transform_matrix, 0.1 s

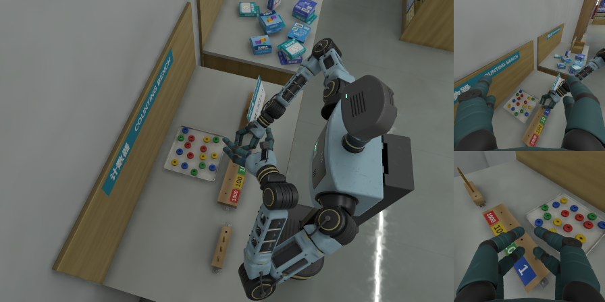R 387 -157 146, 53 59 -61, 75 -66 1, 14, tips 19 -15 131, 19 15 131, -19 13 130, -19 -15 131. L 358 59 575, 47 -82 -33, -88 -48 -7, 112, tips 19 66 131, 19 -66 131, -19 -66 131, -19 66 131. Base. Camera 353 531 1399, 6 -46 -89, -98 -19 3
right matrix: 0.402 0.749 0.527 0.387 0.461 -0.663 0.590 -0.157 0.791 0.006 -0.611 0.146; gripper: 0.014; thumb: 0.019 -0.015 0.131; index: 0.019 0.015 0.131; middle: -0.019 0.013 0.130; ring: -0.019 -0.015 0.131
left matrix: 0.104 -0.876 0.470 0.358 -0.322 -0.477 -0.818 0.059 0.941 -0.066 -0.332 0.575; gripper: 0.112; thumb: 0.019 0.066 0.131; index: 0.019 -0.066 0.131; middle: -0.019 -0.066 0.131; ring: -0.019 0.066 0.131
base: 0.000 0.000 0.000

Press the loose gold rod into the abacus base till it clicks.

right matrix: 0.411 0.747 0.522 0.387 0.459 -0.664 0.589 -0.158 0.787 -0.002 -0.616 0.140; index: 0.019 0.014 0.131; middle: -0.019 0.015 0.131
left matrix: 0.104 -0.876 0.471 0.359 -0.322 -0.477 -0.818 0.058 0.941 -0.066 -0.332 0.575
